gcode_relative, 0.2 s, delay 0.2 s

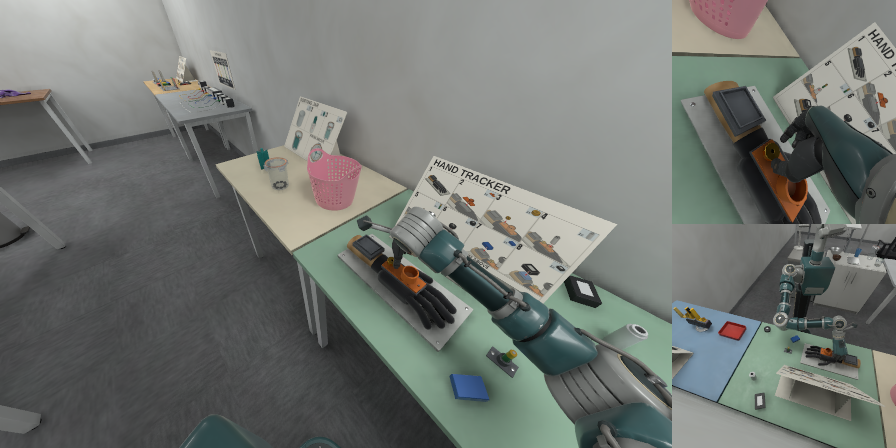R 560 101 868, 0 0 -100, 99 16 0, 17, tips 14 23 124, 15 67 125, 6 43 74, -10 41 66, -21 39 59. Base. Camera 126 41 1347, 65 39 -66, 51 -86 0

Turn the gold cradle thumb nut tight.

G91 G1 X0.8 Y7.6 Z0.5 A0.0 B0.0 C0.0 S15.8
M100 (base) -0.3 -0.3 0.0
